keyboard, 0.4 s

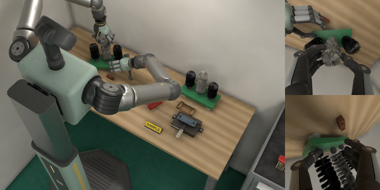R -196 1629 1390, -66 62 43, -73 -38 -57, 62, tips 0 -40 145, 23 39 147, 0 40 147, -23 40 146. L -260 1496 1457, 1 100 1, -97 0 24, 45, tips 0 30 144, 23 -26 146, 0 -33 147, -23 -25 145. Base. Camera 1696, -2 81 58, 100 3 0

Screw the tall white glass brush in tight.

R> z11 thumb 0 -1 1 L> d1 e47 j1 x15
